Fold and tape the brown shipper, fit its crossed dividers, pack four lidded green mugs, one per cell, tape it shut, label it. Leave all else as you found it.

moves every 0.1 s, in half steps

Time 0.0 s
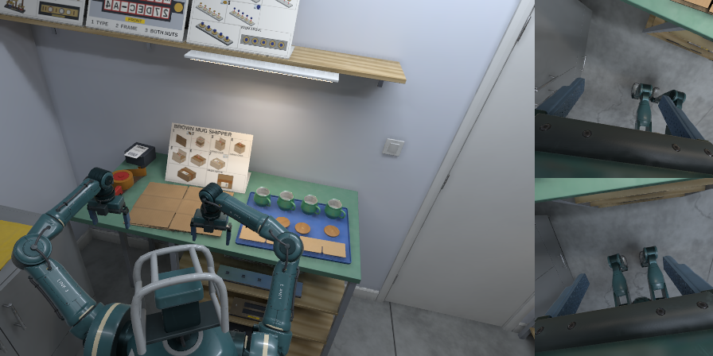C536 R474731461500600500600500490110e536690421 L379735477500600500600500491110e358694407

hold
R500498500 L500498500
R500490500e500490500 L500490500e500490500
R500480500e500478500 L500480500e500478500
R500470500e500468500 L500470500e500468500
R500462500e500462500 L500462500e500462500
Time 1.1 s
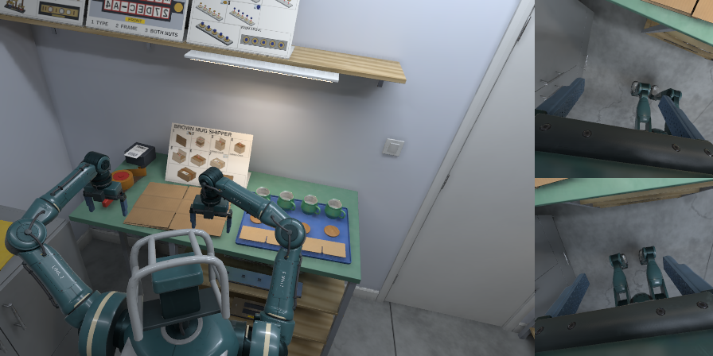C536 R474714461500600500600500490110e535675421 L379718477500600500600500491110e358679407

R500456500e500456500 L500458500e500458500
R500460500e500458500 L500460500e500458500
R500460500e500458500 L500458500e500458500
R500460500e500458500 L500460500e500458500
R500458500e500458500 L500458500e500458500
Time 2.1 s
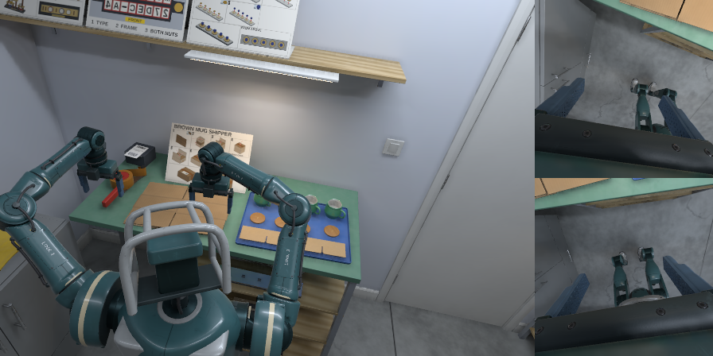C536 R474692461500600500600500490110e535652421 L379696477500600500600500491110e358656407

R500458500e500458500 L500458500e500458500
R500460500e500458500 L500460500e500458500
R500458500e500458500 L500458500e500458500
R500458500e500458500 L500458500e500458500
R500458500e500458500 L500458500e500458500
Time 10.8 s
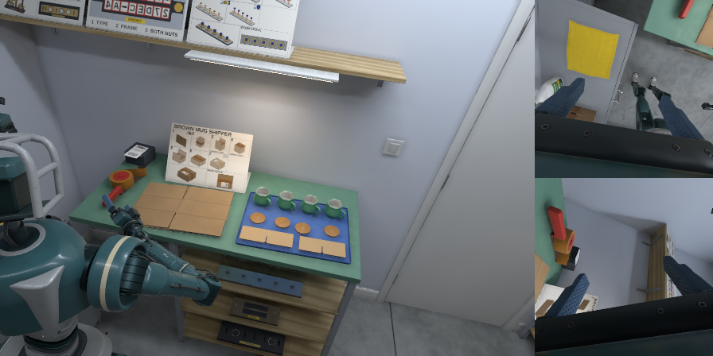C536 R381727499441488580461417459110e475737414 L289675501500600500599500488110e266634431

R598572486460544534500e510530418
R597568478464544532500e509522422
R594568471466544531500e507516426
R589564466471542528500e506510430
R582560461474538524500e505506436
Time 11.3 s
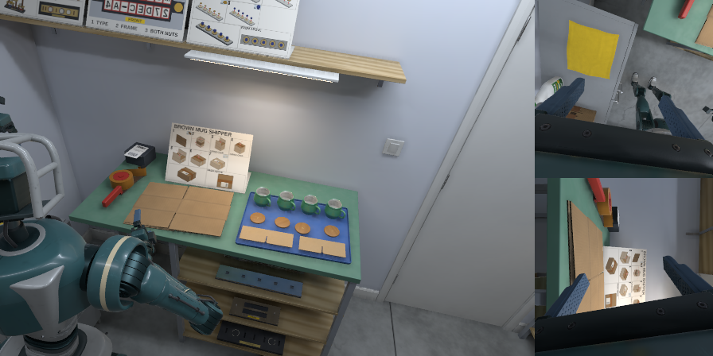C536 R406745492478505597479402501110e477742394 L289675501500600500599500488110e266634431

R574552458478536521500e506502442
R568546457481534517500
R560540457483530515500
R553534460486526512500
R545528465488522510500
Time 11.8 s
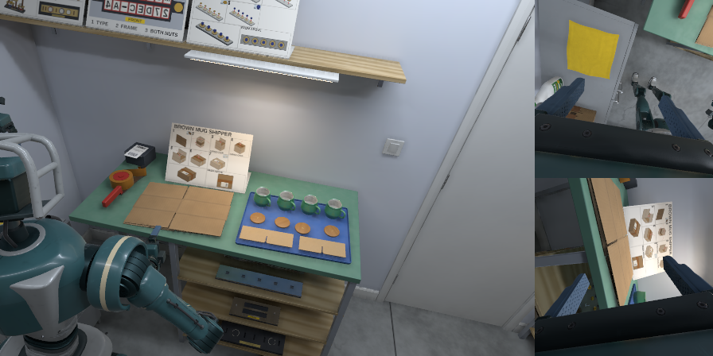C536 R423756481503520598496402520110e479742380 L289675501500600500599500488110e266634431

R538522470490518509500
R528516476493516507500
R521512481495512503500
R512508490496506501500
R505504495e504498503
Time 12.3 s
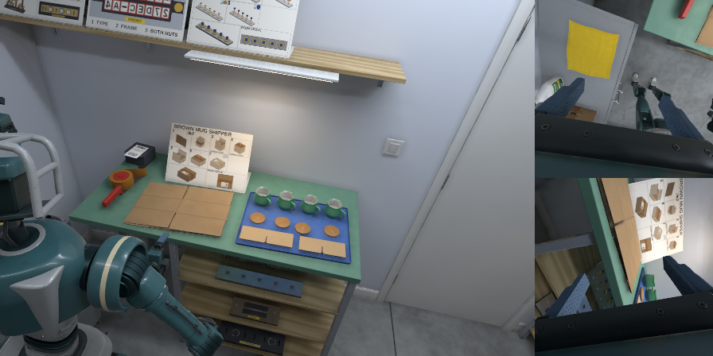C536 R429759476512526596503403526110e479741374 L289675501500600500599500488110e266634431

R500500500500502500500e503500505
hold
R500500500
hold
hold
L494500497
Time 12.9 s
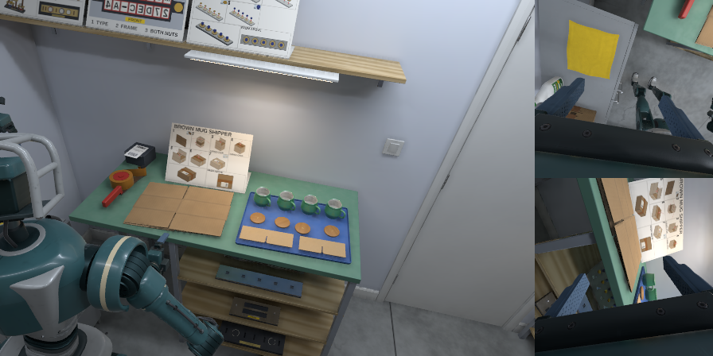C536 R429759476513526596503403526110e480741375 L289675501500600500599500488110e266634431

L487502492501498496500
L482502487499496494500
L474504483499494494500
L471506479499494492500
L466510474498492487500e469520468
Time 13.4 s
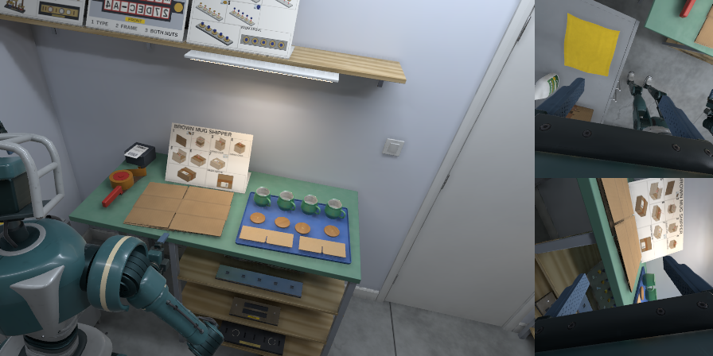C536 R429759476512526596503403526110e480741375 L283676497506600500599494492110e261637427

L465514470498492486500e467524466
L465518466499494484500e464532463
L468524462497494481500e460542463
L472530461496494477500e459550465
L478536460496498475500e459560467
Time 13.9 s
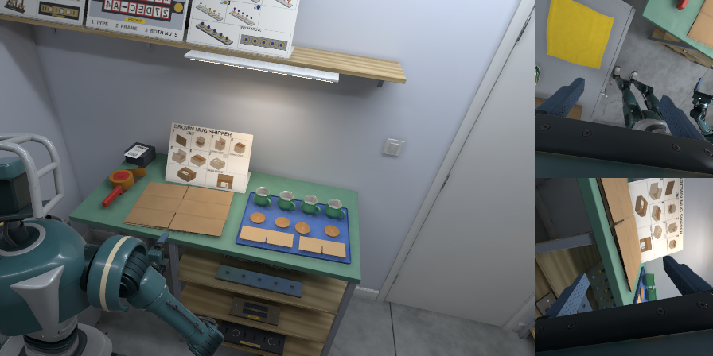C536 R429759476512526596503403526110e480741375 L275683487524597499597476498110e251647417

L488542461496500473500e461572469
L502546464495502471500e466578474
L516550466496506467500e471586479
L530550469496512465500e478594488
L545548473498518465500e486600502
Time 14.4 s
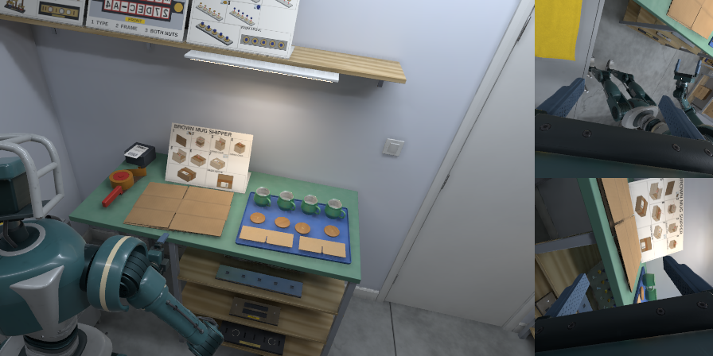C536 R429759475512526596503403526110e480741375 L279695478551586493585448493110e242669411

L558546480497520467500e493602515
L563548490499522469500e505602521
L560552506504522476500e516600537
L555560524507518483500e527602545
L554566540510516490500e537594555
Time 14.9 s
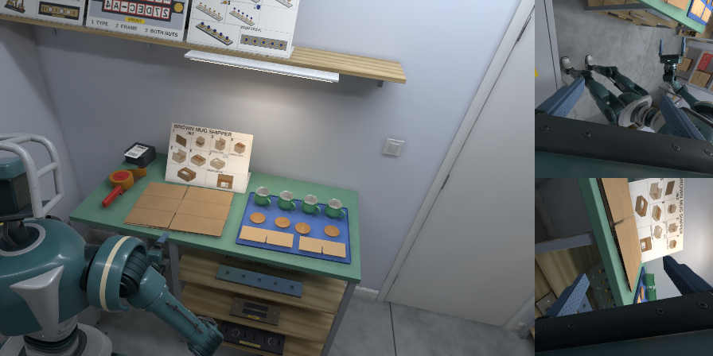C536 R429759475512526596503403526110e480741375 L294709480567573485569432477110e244696418

L560570551511514494500e548590561
L572564555513516498500e559580569
L586556555512518500500e571570573
L598546553514520502500e578558576
L609536551515520505500e585546575
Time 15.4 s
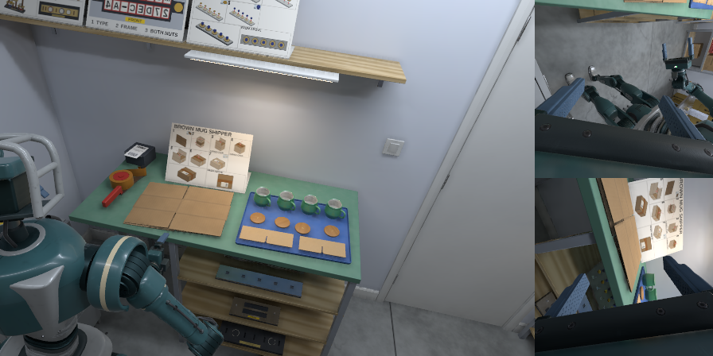C536 R429760476513526596503403526110e480741375 L316725494564574481563435458110e261716437

L616522546519522507500e590532576
L621510541521524510500e595520573
L625500538522524512500e598510567
L626494534520518514500e601498564
L624492531517508519500e600490556
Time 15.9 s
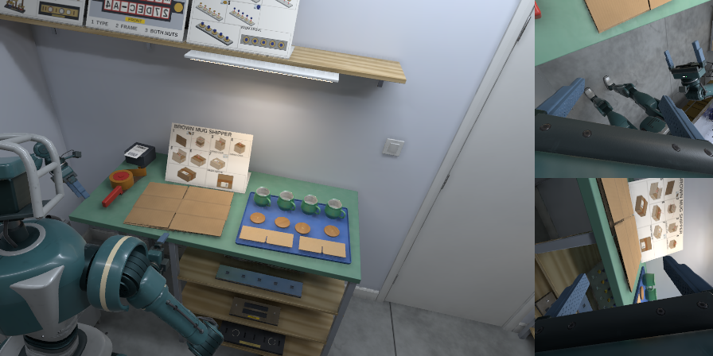C536 R429759476513526596503403526110e480741375 L349726505552584483559451436110e287721457

L622494533514490525500e599480551
L618496536511472528500e596474543
L605496536513460531500
L592494534515454529500
L580490530519454521500
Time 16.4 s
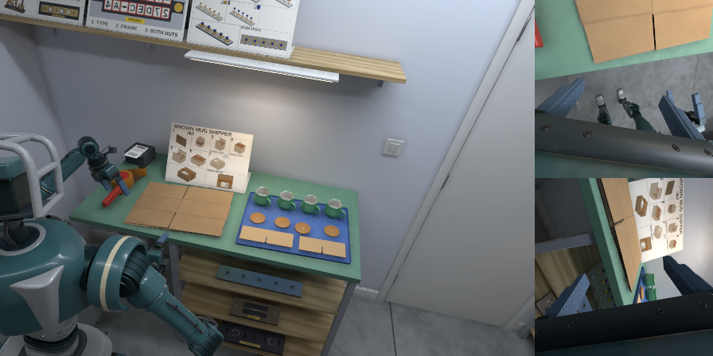C536 R429759476513526596503403526110e480741375 L377724514529596506585477453110e312713468

L571486526520458516500
L561482523522462514500
L554478519523466510500
L548478516521472506500e539472507
L540480513520476503500
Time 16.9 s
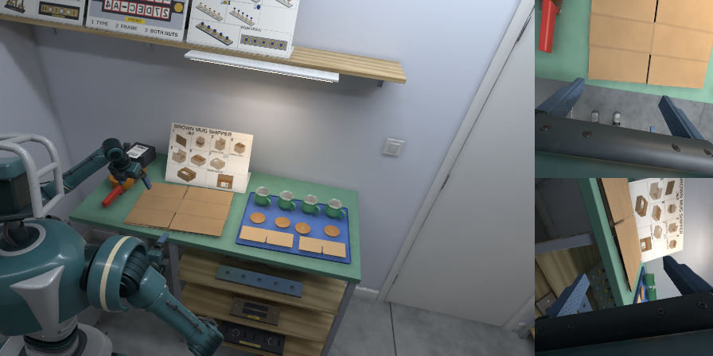C536 R429760475513526596503403526110e480741375 L392719519513594531597493479110e327706471

L533480510518480503500
L525484506516486503500
L517488505512490502500
L510492504
L504496501502498498500
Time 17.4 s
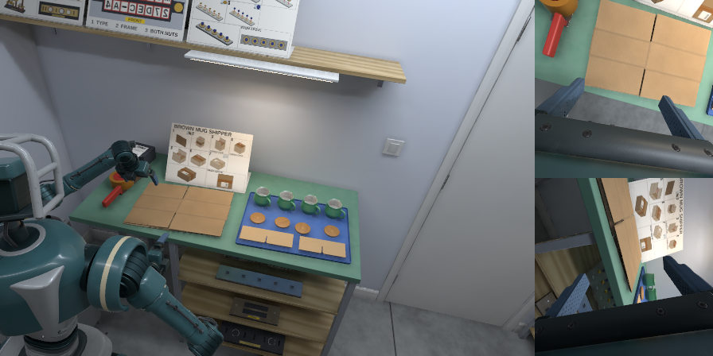C536 R429759476513526596503403526110e480741375 L397716520508591541599497488110e333702471

hold
hold
hold
R503538521500500500460 L502542513506500499490
R505576543500498500460 L504586523514500498500
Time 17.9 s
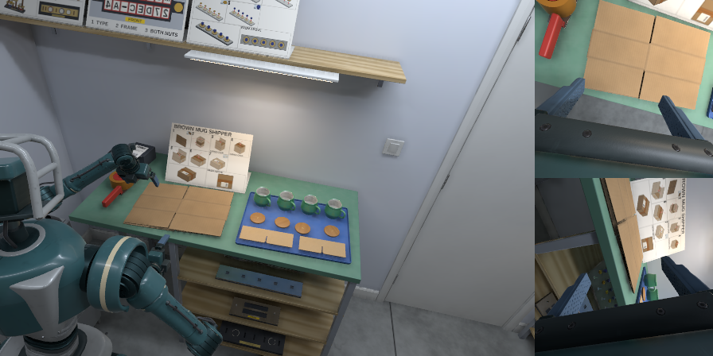C536 R429765478512526596503403526100e479742376 L398721522508589544599496489105e332704470

R506586550500498500460 L504610527516500499500e474556483
R505572539500500502460 L504604527519502497500
R503542521500500502460 L504602525519502497500
R501514506500500500460 L504604525517500497500
R500502500498500500460 L506604525517500497500
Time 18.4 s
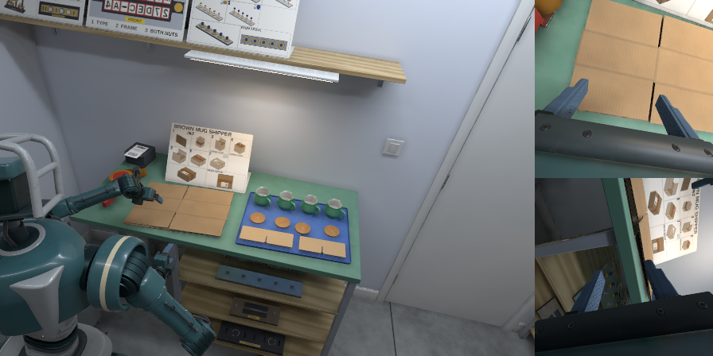C536 R430777485512526596503403525055e474746379 L399749529510581558599497488100e327718465

R500502500498500500460 L504596523517500497500
R500500500500500500460 L502560514513500498500
R500498500500500500460 L501522506
R500498500500500500467
R500500500
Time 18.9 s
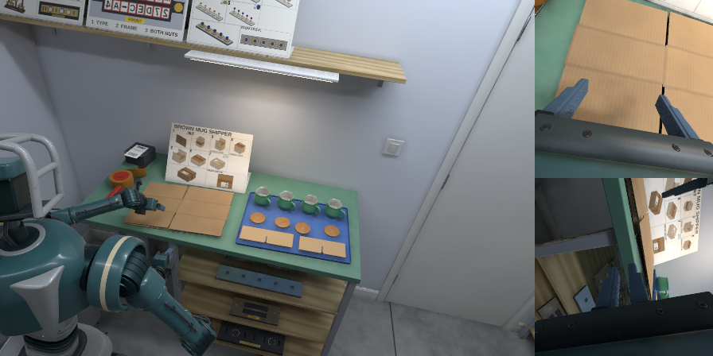C536 R430777485512526596504403526010e474746380 L399760532511576564599497488100e327724461

hold
hold
R496502501 L496538501e499508496
R494504501 L493572503e500516490
R494504501 L493574503
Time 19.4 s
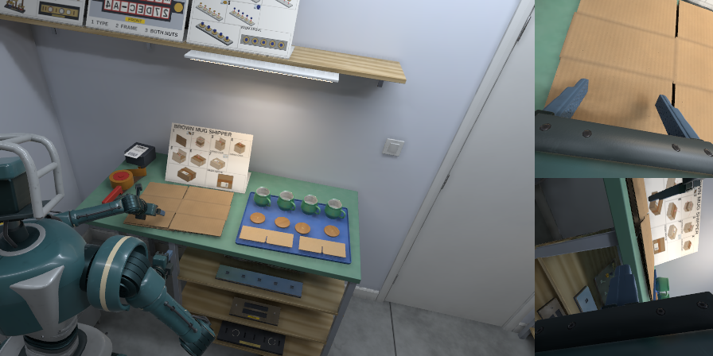C536 R429777485512526596503403526000e473746380 L398769533510576564599497488100e327726460

L498548500
R500500500 L499526484
L495520469498500500500
L493520456
L492520452
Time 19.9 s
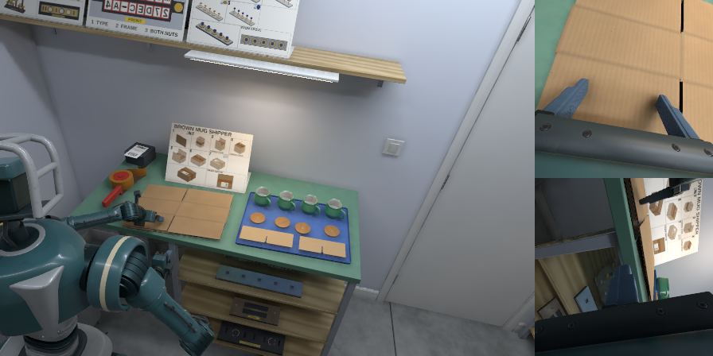C536 R429777485512526596504403526000e473746380 L398772527511575565599497487100e325729458

L491520448
L490520450
L490520452
L493520458
L494514475
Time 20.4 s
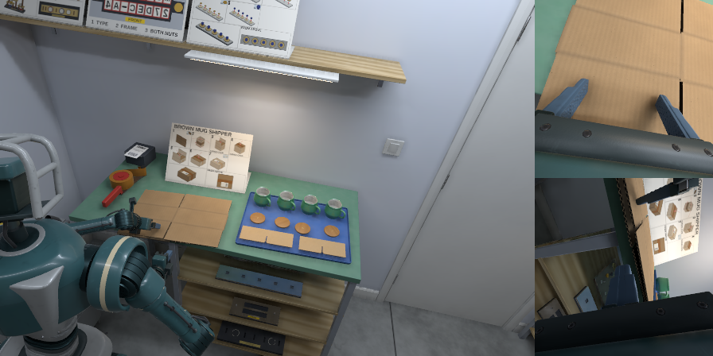C536 R429777485512526596503403526000e473746380 L396772517511575566599497487100e320734454

L496506489e493496503
L498492500
L497480504
L499478506
hold
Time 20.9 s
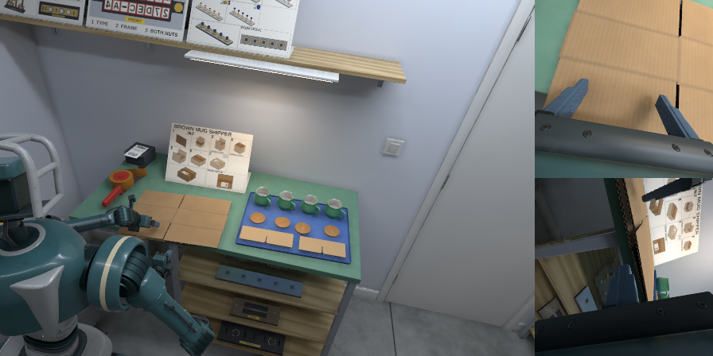C536 R429777485512526596503403526000e473746380 L396769517510576564599497488100e320732456

hold
hold
R505506521 L504498499
R509512540 L506498499
R511508544
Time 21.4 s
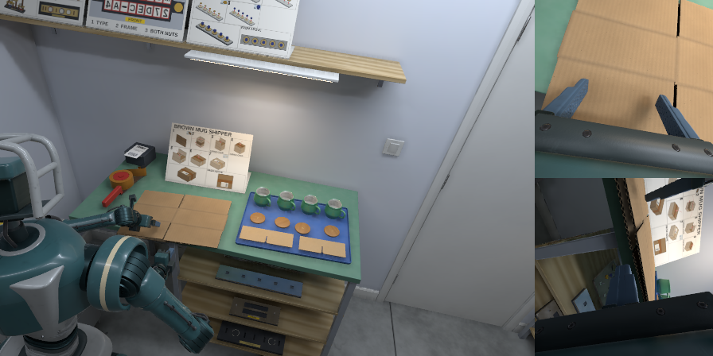C536 R430779491512526596503403526000e472747382 L397769517510576564599497488100e320732456

R506504534500498500500 L500502500
R504500527 L500510500
R502498523 L500522500
R502494514 L502526502
R501488504 L500520502
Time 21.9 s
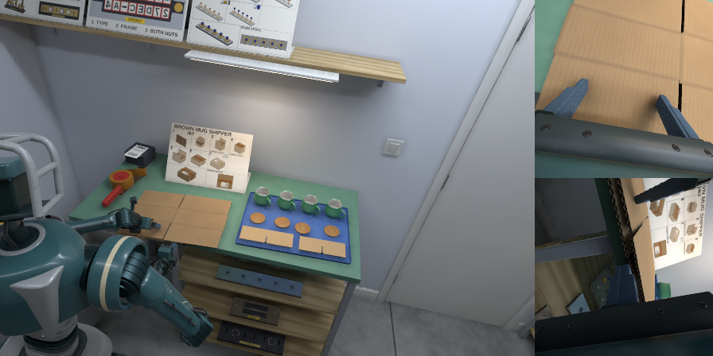C536 R431778497511526596503403526000e471747387 L397772517510576564599497488100e321733455

R502478502 L500514500
R501474504
R501478508
R502482513
R501490520502500500500e501500518
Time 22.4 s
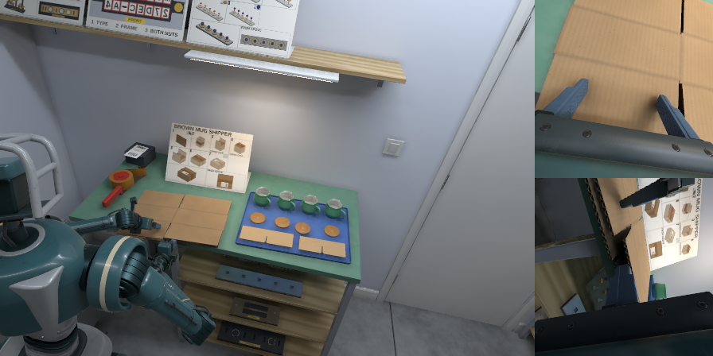C536 R431773498511526596503403526000e473746388 L397772517510576565599497488100e321733455

R498496526504500501500e494502521
R492500535508500499500
R487500538513500498500
R482500533513500498500
R480502523510500500500
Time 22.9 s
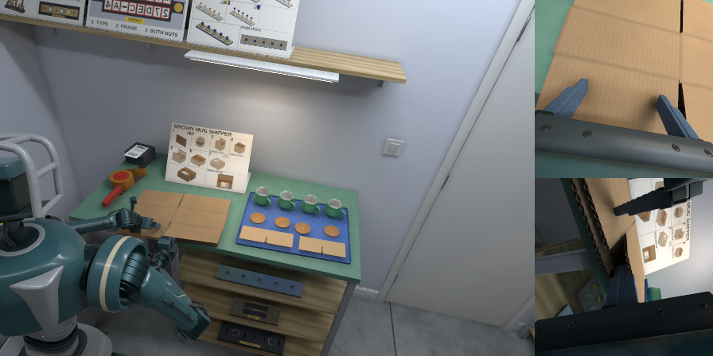C536 R429773505512518598502402517000e468749393 L396772518509575565599497489100e321733455

R473502516508500499500
R472504511506500499500
R479508506
R485514506
R489514504
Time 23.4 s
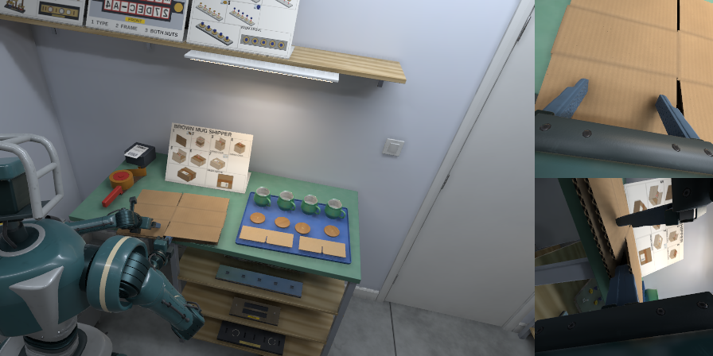C536 R426773506514512598501401512000e463751394 L396772518510575565599497489100e321733455

hold
hold
R489510504 L504490490
R489508504 L502466486496502501460
R494506501 L496448475505506507460
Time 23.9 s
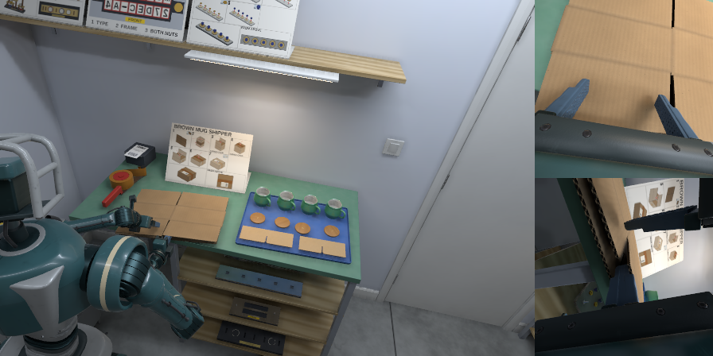C536 R425773507513513598502401512000e463751395 L397767516510576565599498487093e321733455

R498504498 L491454460513510516460e486490510
L491472456524514528460
R500502498498498502540 L492486462530516536460
R500502498498498500540 L492492466534518538460
R500504498498500500540 L492492466534518536467
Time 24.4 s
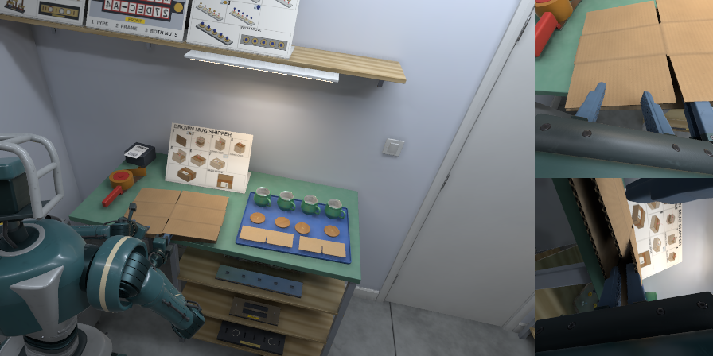C536 R425771507512512599501401512014e464751395 L394761505501559581593530477048e319731457

R500506498496500501540 L493494468534518538500
R502508500494500501540 L495494469534518538500e507490507
R502508500492500501540 L496494467532518538500e507488509
R502510500489500502540 L495496469532518538500
R502512500487500502540 L493502470532518538500
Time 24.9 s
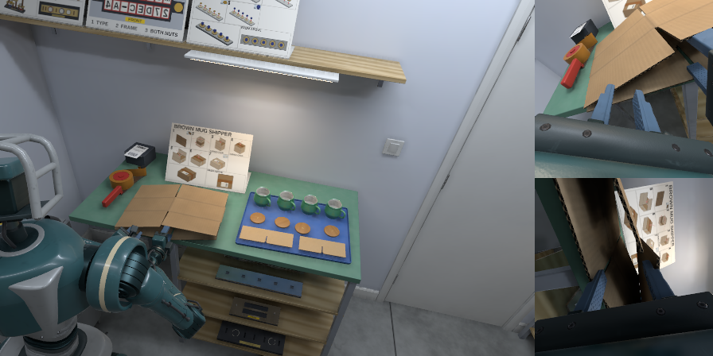C536 R425766507512509599501400509059e464750395 L393759496499532595571567478029e320729458

R502512502487500502536 L492508476534520538500
R502512502 L488518486534520538500
R502512502 L486526498532518536500e501494506
R502514502 L489528504531516534500e500498502
R502514502 L493524507526514529500e491510492
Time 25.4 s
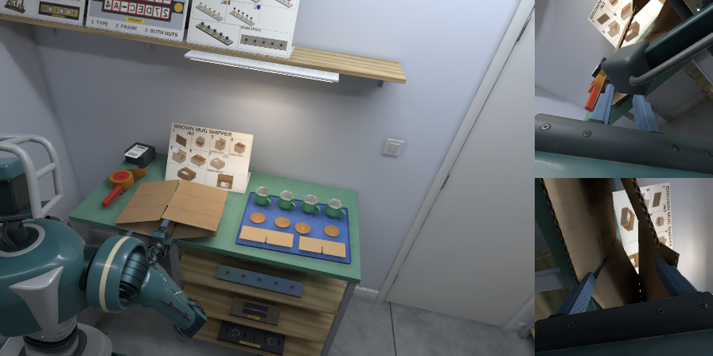C536 R425763508512509599501400509088e465750395 L390763493510503599542590493029e320729459

R501508504 L495516503515510519500e488514490
R501504504
hold
hold
L500502502
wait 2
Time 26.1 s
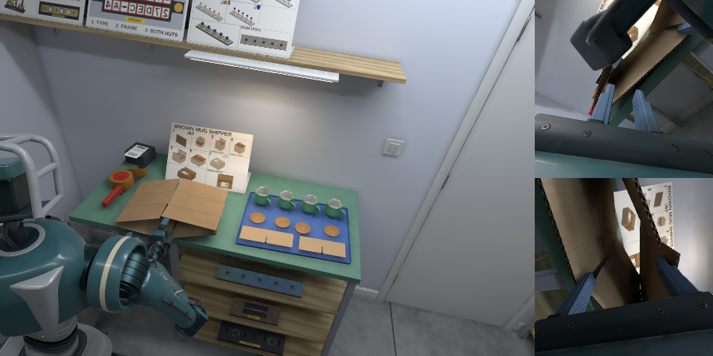C536 R425762508512511599501401511089e466749396 L389765493513500599537593495029e319730458

hold
hold
L500502502
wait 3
L508478515501498508500
L513456533499496516500
L513452543499496516500
L510466546500496512500
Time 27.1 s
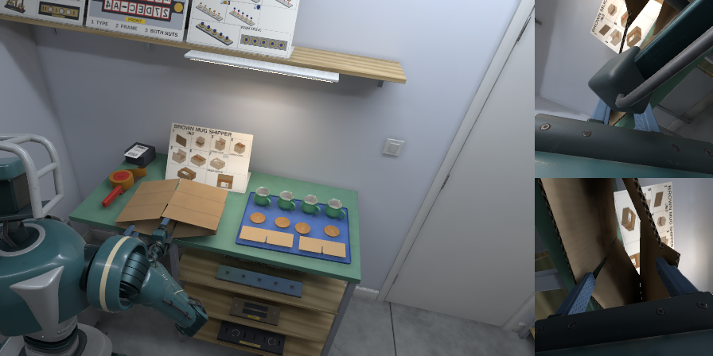C536 R425762508512511599502401511089e466749396 L391758499510501599529596496029e319726461

L507484552e508478515
L507496554e506482511
L507502556e505486507
L505502554e505490505
L504502535
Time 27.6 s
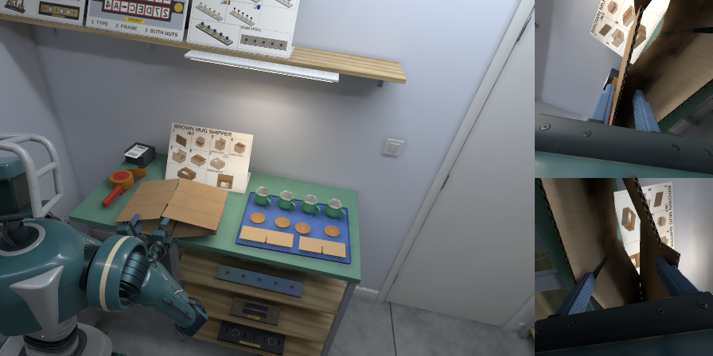C536 R425762508512511599502401511089e466749396 L393756513509501600527596496029e321722463

hold
hold
L500500500500500500472
hold
hold
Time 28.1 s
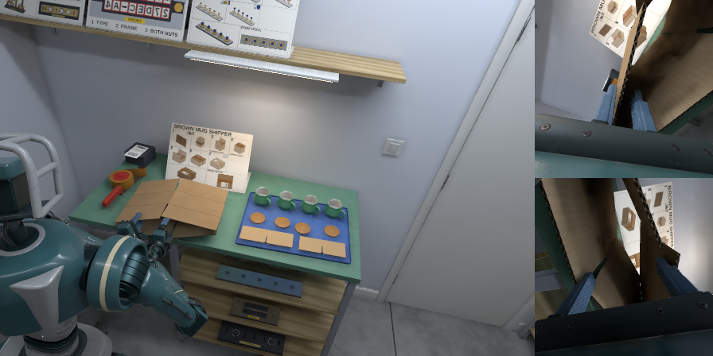C536 R425762508512511599501401511089e466749396 L393756514509501600527596496018e321722464

L500502500
hold
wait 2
R502508500
hold
hold
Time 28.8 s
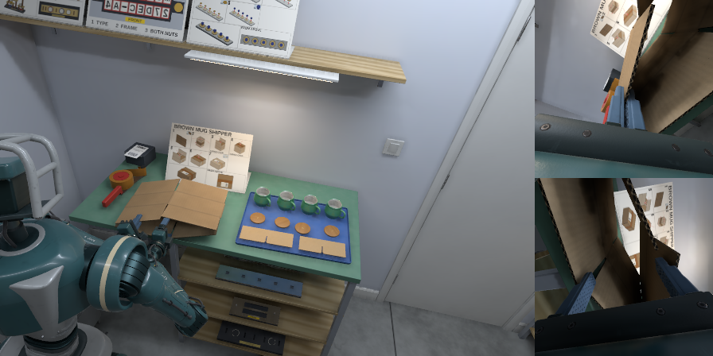C536 R425762508512512599501401512089e466749396 L393756514509501600527596497003e321722464

R500516500496500501490 L496500501496500485500
R498522500496500501490 L489500502495500469500
R498530500493500503490 L484498501495500459500
R496528501493500505460 L482496501497500457500
R494530501493498503460 L481498503497498459500e477508494
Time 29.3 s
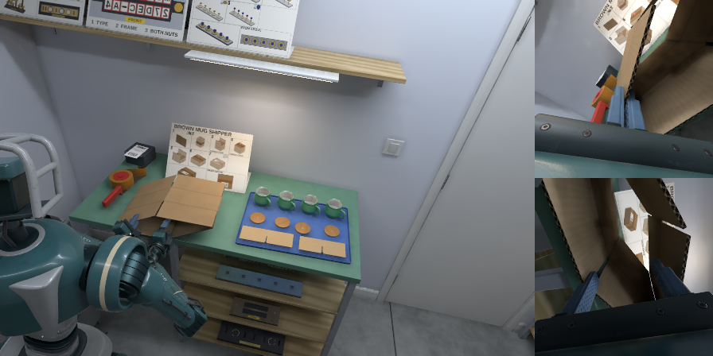C536 R424764508511512599501401512076e465750396 L389756515510501600548587494003e316724462

R492534501495498503460 L481500503497498459500e479508494
R490528500498498502460 L479500503497498457500e477508494
R490526500498498502460 L478500500497500457500
R492522499498498502461 L479494503496500463500
R494520499498498502500 L481494503493500468500
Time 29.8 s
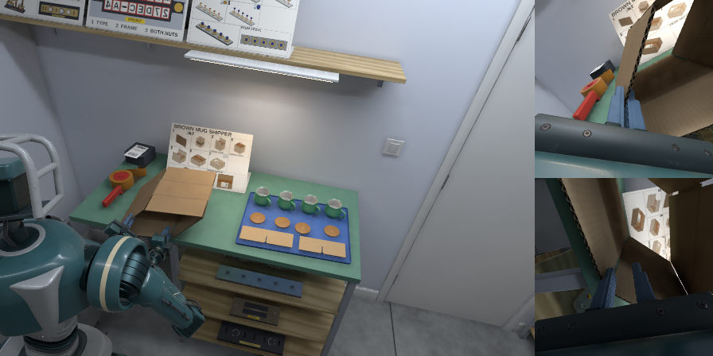C536 R423770508510513599501401513021e463751396 L384755515509498600575566494003e310726461

R496518501 L481494505493500468500
R496518501500498500500 L479496505491500468500
R496512499 L483496503492500464500
R500506498 L487496502490500462500
R502504498 L492496501489502458500e481502493
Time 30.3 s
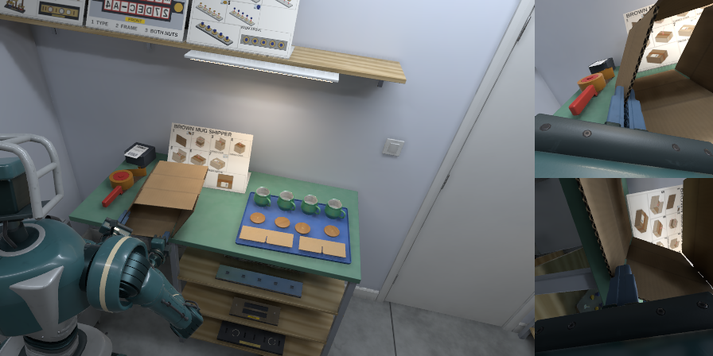C536 R422773508509513599501401513000e462751395 L379752515508497600589545494003e304727459

R505504497 L492496499489502456500e481502493
L494498497489502456500e483506491
R505504497 L494502497489502456500
R505504497 L494504497487504455500
R505504497 L495506495488506453500
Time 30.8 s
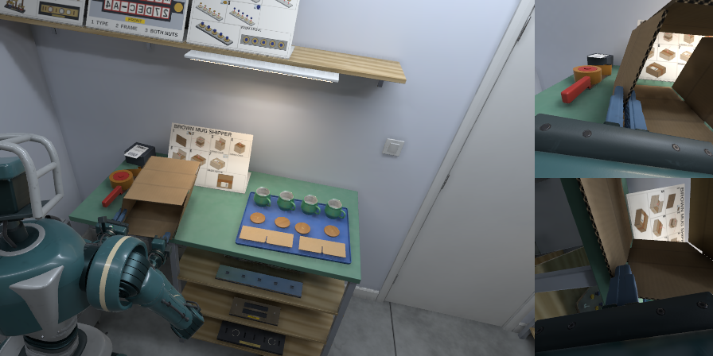C536 R423773507509513599501401513000e463751395 L376749515507497600599511493005e300728456

R504504499 L490510496488504453500
L486514498487506455500e476506488
R502504500 L482518499487506455500e470502487
L478522500486506453500e466504484
L476528500486506453500
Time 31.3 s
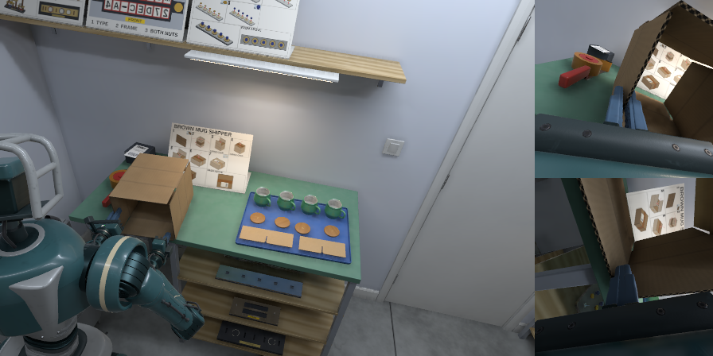C536 R423773507509513599501401513000e463751394 L370750515507496600597475493004e294730453

L475526502487506455500
L477526502489506458500
L480528501489506458500
L480532501489504458500e477504482
L482532499489504460500e480502484
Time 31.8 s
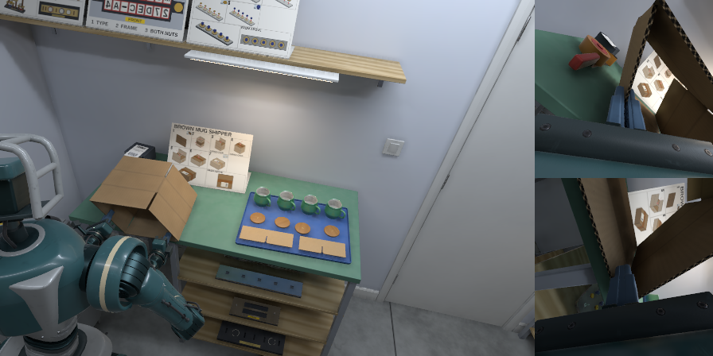C536 R423773507509513599501401513000e464751394 L361754516507497600581441493003e287732447

L486534500488506461500e482504485
L490532498490506464500e486506485
L498524498492504478500
L507514497493504495500
L517504497492504511500
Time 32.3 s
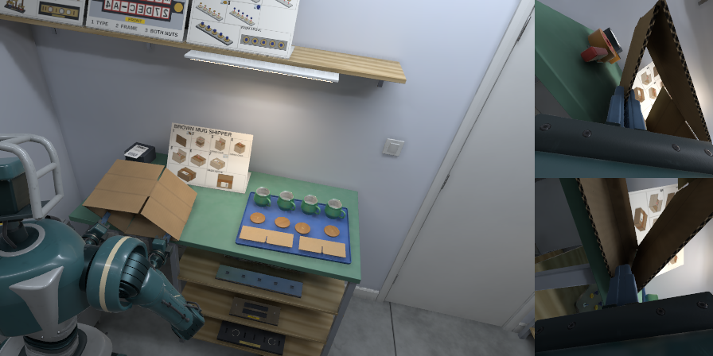C536 R424773507509513599501401513000e463751394 L358758517507496600567426492003e285733445

L525494494494504525500
L534488494498504534500
L538488494500506538500
L538490494500506538500e519490521
L540492493500506538500e523490522
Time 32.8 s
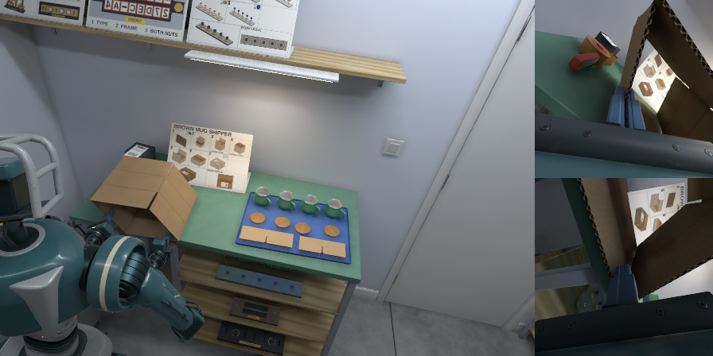C536 R424773507509513599501401513000e463751394 L363753516507498600586450493003e289732449

L540494493500504538500e523492520
L540496493500504538500
L539498495500504538500
L539502495500504538500
L539504495500504536500
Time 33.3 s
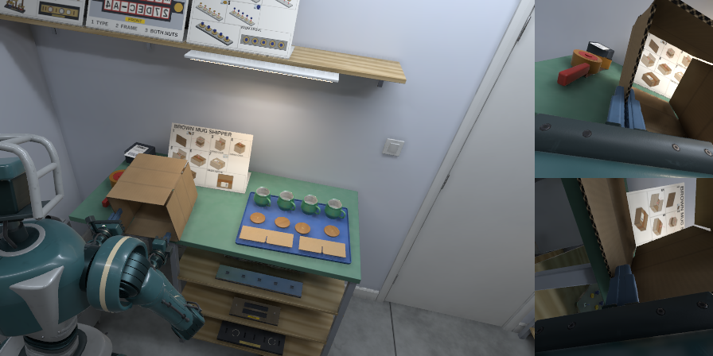C536 R424773507509513599501401513000e463751394 L372750515507498600598484493003e296730453

L538506494498504534500e528492515
L525506496498504522500
L513508496
hold
hold
